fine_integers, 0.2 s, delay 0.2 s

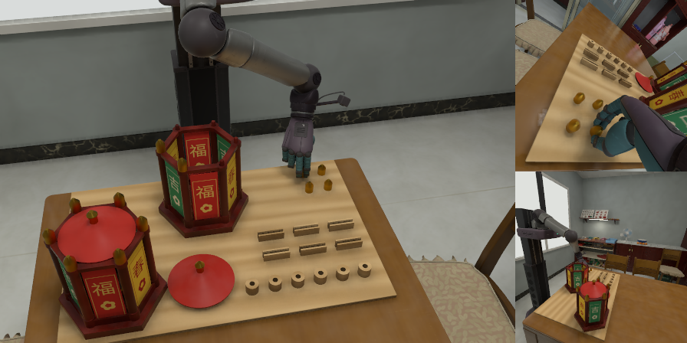R 384 213 821, -1 0 -100, 94 -34 -1, 16, tips 15 29 125, 24 60 126, 6 60 126, -10 41 66, -21 39 60. Base. Camera 1427 -115 1756, -74 15 -65, 19 98 0
38378,21322,82105,-25699,-17963,79,1563,1502,2936,12490,2379,5986,12617,641,6011,12567,-1013,4074,6590,-2150,3909,5978,0,0,0

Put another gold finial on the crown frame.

38404,21264,85796,-25704,-17958,86,31,1500,3602,12295,2384,5750,12512,639,5958,12456,-1013,4074,6340,-2150,3909,5778,-1,-2,0
